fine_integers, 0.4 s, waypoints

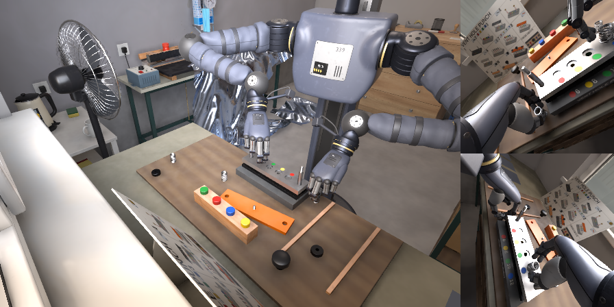R 451 -60 96, 2 2 -100, 82 57 3, 25, tips 15 27 125, 23 66 125, 6 67 126, -10 41 63, -21 39 58. L 455 133 41, 3 0 -100, -98 17 -3, 12, tips 15 -33 124, 24 -60 125, 6 -61 125, -10 -43 57, -21 -42 51. Base. Camera 1083 280 596, -67 -48 -57, -58 81 -1
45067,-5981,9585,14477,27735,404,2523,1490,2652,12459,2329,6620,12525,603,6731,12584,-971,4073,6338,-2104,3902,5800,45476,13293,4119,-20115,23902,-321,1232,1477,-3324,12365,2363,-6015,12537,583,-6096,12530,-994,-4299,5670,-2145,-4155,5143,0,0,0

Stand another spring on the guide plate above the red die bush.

45649,-6794,14585,14606,27728,432,2922,1490,2453,12459,2329,6920,12525,603,6932,12484,-970,4070,6571,-2062,3883,5863,45476,13293,9119,-18979,24832,-320,0,1476,-4071,12167,2278,-5577,12404,644,-5750,12334,-1003,-4316,5646,-2105,-4149,5134,-46,0,9
